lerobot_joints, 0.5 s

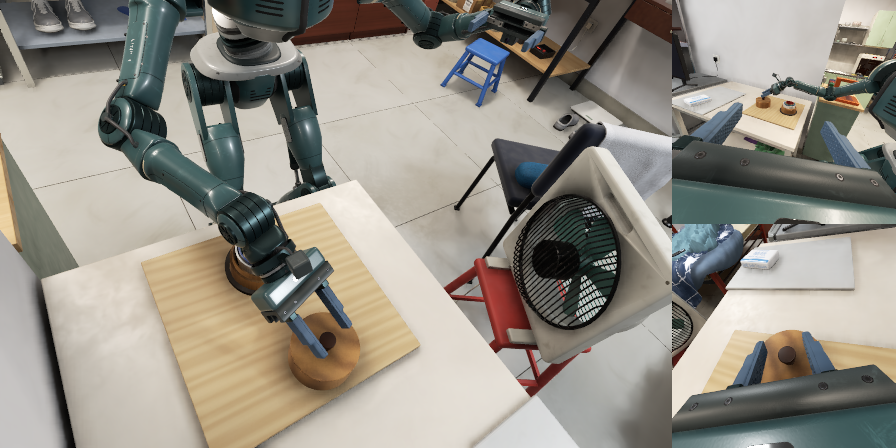R joints 48 31 -35 70 -131 44 -4, 715 -243 100, 79 29 -54, 35 -94 1, 50. L joints 5 54 30 104 -45 83 -58, 390 333 325, 31 -95 -7, -95 -31 -10, 110. Torso joints 310. Base. Camera 858 -447 639, -45 46 -77, 53 83 19
{"right_j1.pos": 47.7, "right_j2.pos": 30.8, "right_j3.pos": -35.1, "right_j4.pos": 70.4, "right_j5.pos": -130.9, "right_j6.pos": 43.7, "right_j7.pos": -4.2, "right_grip.pos": 46, "left_j1.pos": 5.1, "left_j2.pos": 53.9, "left_j3.pos": 29.9, "left_j4.pos": 103.8, "left_j5.pos": -45.2, "left_j6.pos": 83.2, "left_j7.pos": -57.6, "left_grip.pos": 100, "t1.pos": 309.9, "forward.pos": 0.0, "left.pos": 0.0, "turn_left.pos": 0.0}

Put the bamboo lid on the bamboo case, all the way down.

{"right_j1.pos": 46.5, "right_j2.pos": 30.2, "right_j3.pos": -35.4, "right_j4.pos": 68.7, "right_j5.pos": -130.6, "right_j6.pos": 41.3, "right_j7.pos": -5.4, "right_grip.pos": 18, "left_j1.pos": 5.1, "left_j2.pos": 53.9, "left_j3.pos": 29.9, "left_j4.pos": 103.8, "left_j5.pos": -45.2, "left_j6.pos": 83.2, "left_j7.pos": -57.6, "left_grip.pos": 100, "t1.pos": 309.9, "forward.pos": 0.0, "left.pos": 0.0, "turn_left.pos": 0.0}
